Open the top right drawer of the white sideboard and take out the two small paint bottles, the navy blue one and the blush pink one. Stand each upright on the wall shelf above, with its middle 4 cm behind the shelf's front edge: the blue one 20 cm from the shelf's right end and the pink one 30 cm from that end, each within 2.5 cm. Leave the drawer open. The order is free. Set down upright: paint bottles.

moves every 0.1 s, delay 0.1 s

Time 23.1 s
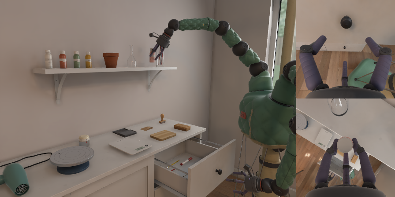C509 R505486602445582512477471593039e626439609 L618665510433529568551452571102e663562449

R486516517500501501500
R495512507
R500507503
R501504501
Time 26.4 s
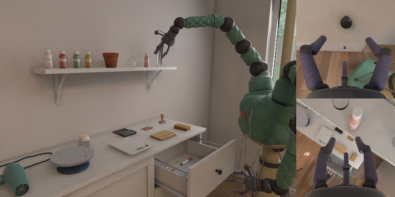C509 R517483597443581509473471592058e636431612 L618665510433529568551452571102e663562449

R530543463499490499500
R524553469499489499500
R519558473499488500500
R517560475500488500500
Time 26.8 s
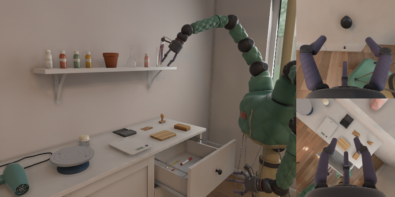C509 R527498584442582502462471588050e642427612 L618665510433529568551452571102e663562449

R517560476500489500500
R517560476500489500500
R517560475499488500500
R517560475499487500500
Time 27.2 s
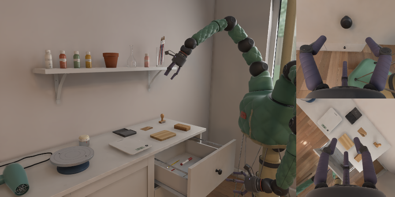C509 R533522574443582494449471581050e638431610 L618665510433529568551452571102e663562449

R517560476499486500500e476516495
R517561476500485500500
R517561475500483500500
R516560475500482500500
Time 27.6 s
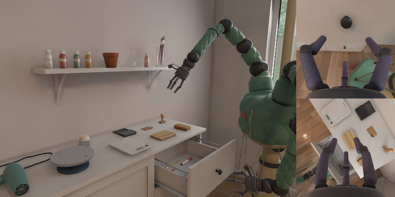C509 R537541566444582485438471573050e632435609 L618665510433529568551452571102e663562449

R517560475500481500500
R517560476500479500500
R518559476499478500500
R517557476499477500500
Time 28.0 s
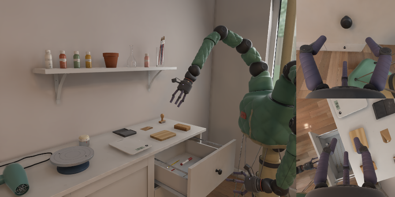C509 R543562557450582473422471556050e624446606 L618665510433529568551452571102e663562449

R517555478500477500500
R516553479500476501500
R515550480500476501500
R514548480499477501500
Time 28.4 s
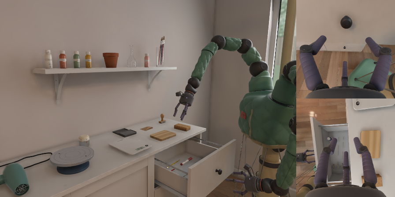C509 R549584548461582458409471529050e619466603 L618665510433529568551452571102e663562449

R513546481500477500500
R513545482500477500500
R514544482500477500500
R514544483499477500500
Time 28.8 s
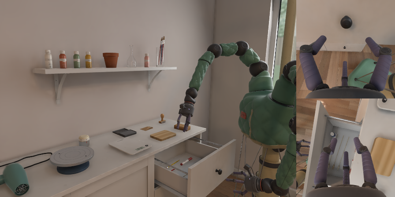C509 R553599542472582450404472506050e614476601 L618665510433529568551452571102e663562449

R514544483499477501500
R514544483500477501500
R513544482500477501500
R513544482500477500500
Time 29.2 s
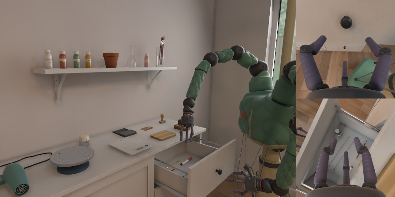C509 R558617534489582444407471476050e606495597 L618665510433529568551452571102e663562449

R513546484500479500500
R511548487500482500500
R509543491500487500500
R505533496
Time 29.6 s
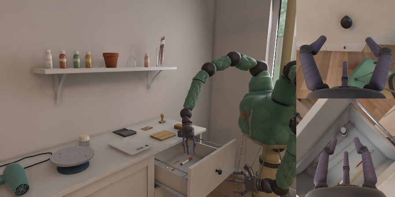C509 R561633529503582443415472455050e603512591 L618665510433529568551452571102e663562449

R502519499
R501508500
R501502500500500501500
hold
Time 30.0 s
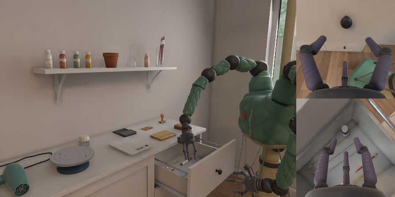C509 R562639529504582443416472454050e603517590 L618665510433529568551452571102e663562449

R501498501
hold
R501500499500500500496
R502505496
R503513490
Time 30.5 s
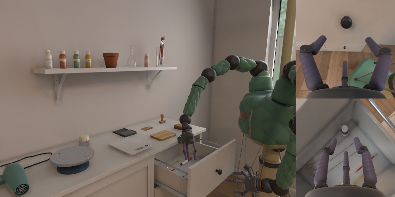C509 R562639528504582443416471453050e603517590 L618665510433529568551452571102e663562449

R504522484
R505529478
R504533476
R504532477
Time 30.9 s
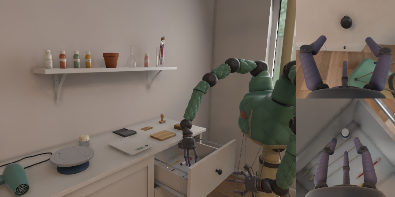C509 R563647522504582443416472453048e604525586 L618665510433529568551452571102e663562449

R503528480
R502520485
R502513491
R501506496
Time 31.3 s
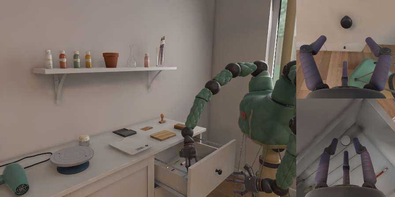C509 R563658515504582443416472453046e607538578 L618665510433529568551452571102e663562449

hold
R500499500
hold
R501498500500500500460
R501498501500500500460
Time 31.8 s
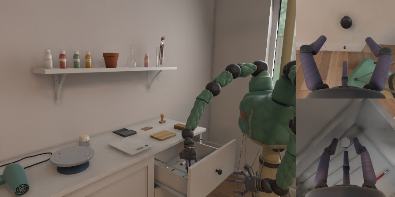C509 R563658515504582443416472453046e607540578 L618665510433529568551452571102e663562449

R501498501499500500460
R501498501499500500460
R501498501500500500471
hold
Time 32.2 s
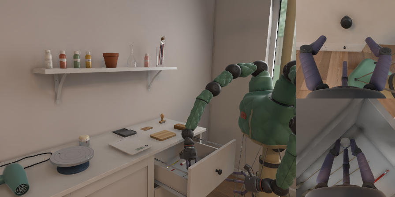C509 R563658515504582443416471454028e608540578 L618665510433529568551452571102e663562449

R501495501
R501490502
R501478504
R501464506
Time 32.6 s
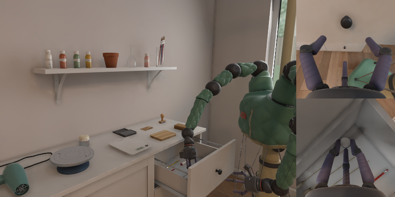C509 R563657515504582443416472453028e607538578 L618665510433529568551452571102e663562449

R500453508
R500448508
R501453507
R501463506
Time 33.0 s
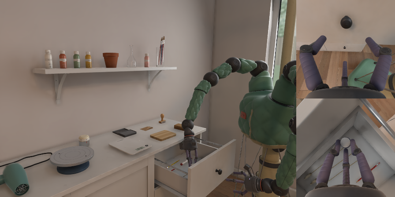C509 R563640517503582443416471454028e604519582 L618665510433529568551452571102e663562449

R502477504
hold
R501495501
hold
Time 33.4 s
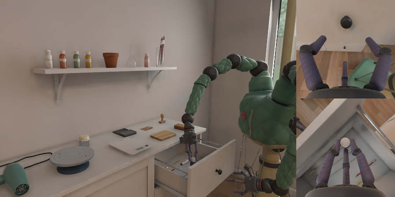C509 R563635518504582443416472453028e603514583 L618665510433529568551452571102e663562449

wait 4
R500498501
hold
hold
hold
R501492501
R501483501
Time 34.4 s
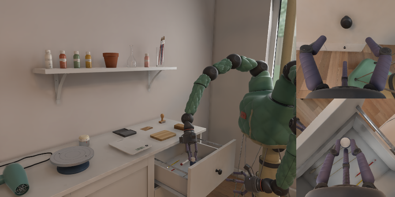C509 R563635518504582443416472453028e603514583 L618665510433529568551452571102e663562449

R500466501
R501452501
R500439502
R501433503499501500500
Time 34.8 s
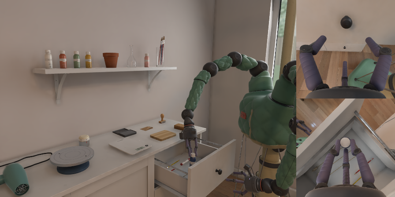C509 R563623518503582443416471454028e604501585 L618665510433529568551452571102e663562449

R500429506499503500500
R499428510499505499500
R498429514500507499500
R496430518500509499500
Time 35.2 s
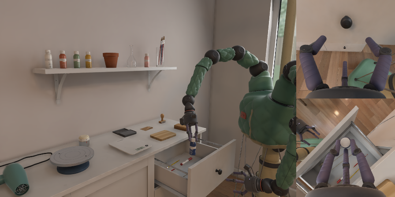C509 R562600521501582443414471457028e608480590 L618665510433529568551452571102e663562449

R495432522500511500500
R493433526500513500500
R492435530500516500500
R491436533500518499500
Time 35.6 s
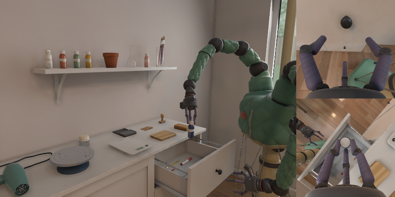C509 R560577528493582443409471470028e616461597 L618665510433529568551452571102e663562449

R490438537500520499500
R489440540500521500500
R488442542500522500500
R487442543500523500500
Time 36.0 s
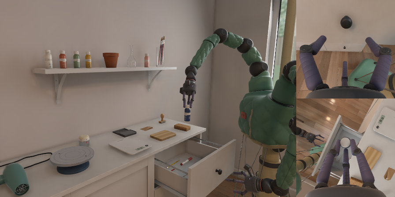C509 R556556540480582447405471492028e627446606 L618665510433529568551452571102e663562449

R488443544500523500500
R488443544500523500500
R488443545500522500500
R488443544500522500500
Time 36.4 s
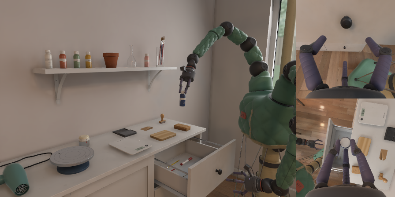C509 R552536555466582454406471518028e640435614 L618665510433529568551452571102e663562449

R488443545500522500500
R488443544500522500500
R488443544500522500500
R488443544500521500500
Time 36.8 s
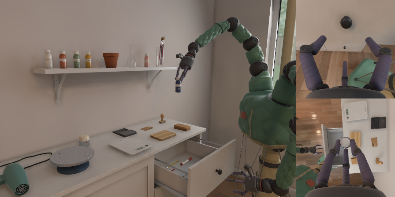C509 R548517570455582464414471542028e651428618 L618665510433529568551452571102e663562449

R489443544500521500500
R489443544500521500500
R489442545500521500500
R489443545500521500500
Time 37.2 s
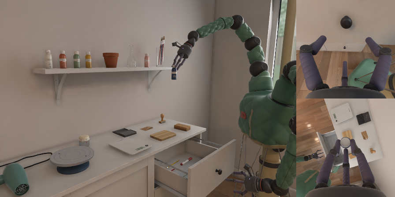C509 R544500583448582474425472560028e656425620 L618665510433529568551452571102e663562449

R488444545500520500500
R486447546501520500500
R479457549501519500500
R472469553500518500500
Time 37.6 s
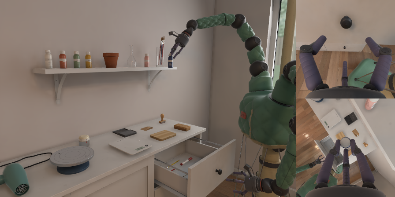C509 R538479601444582489444472578028e658424622 L618665510433529568551452571102e663562449

R463486554500515500500
R458500552500512501500
R458510548501509501500
R463514541501507501500
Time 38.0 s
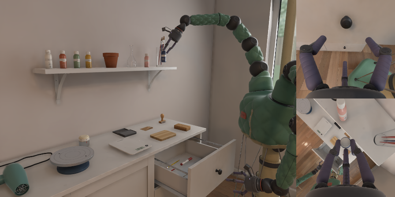C509 R525475618443582499458472586028e646429623 L618665510433529568551452571102e663562449

R475515529
R486516516500502501500
R495512506500501501500
R500508501
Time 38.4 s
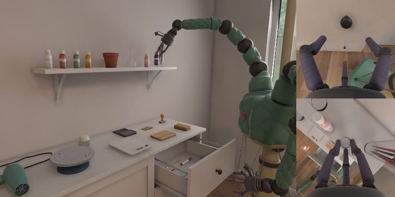C509 R517480628443582502462472588028e639434624 L618665510433530568551452571102e663562449

R501505500
R501504500
hold
hold
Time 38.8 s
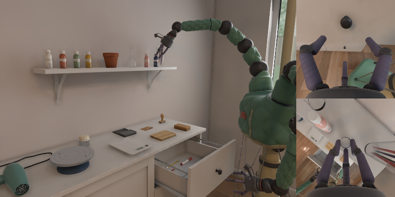C509 R516483628443582502463471588028e639434624 L618665510433529568551452571102e663562449

hold
R502500500500500500519
hold
hold
hold
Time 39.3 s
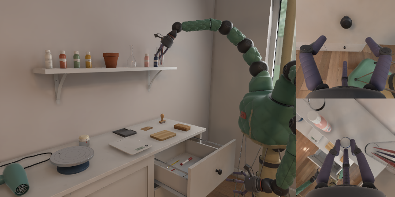C509 R516483628443582502463471588030e639434624 L618665510433529568551452571102e663562449

R501498501
hold
R503495501
R507491500
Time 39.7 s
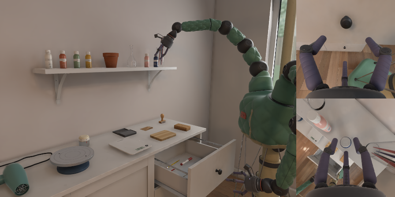C509 R516484628443582502463471588047e639434624 L618665510433529568551452571102e663562449

R514481499
R524470497500499500500
R534465490500495500540
R543469477500490500540
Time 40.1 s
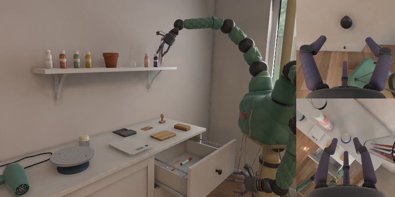C509 R521477628443582502463471588047e643432624 L618665510433529568551452571102e663562449

R547479467500485500540
R546487462500483500540
R539493466500484500540
R528496475500488499526
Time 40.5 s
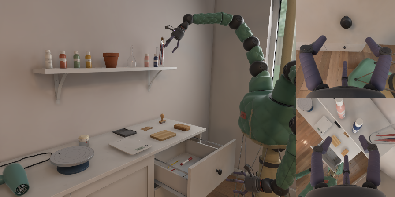C509 R538470615443581492447470579087e660424624 L618665510433529568551452571102e663562449

R517498484499492499500
hold
R504499498
hold
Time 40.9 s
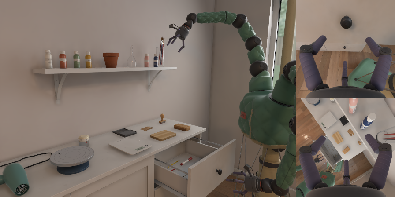C509 R542470611444582487441471576102e664423625 L618665510433529568551452571102e663562449

R502498501500500500500
hold
hold
hold
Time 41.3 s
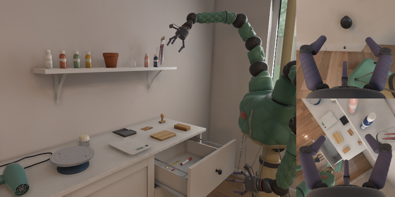C509 R542470611444582487441471576102e664423625 L618665510433529568551452571102e663562449

hold
hold
hold
hold
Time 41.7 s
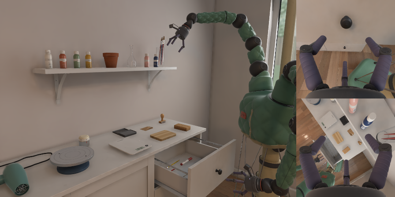C509 R542470611444582487441471576102e664423625 L618665510433529568551452571102e663562449

done
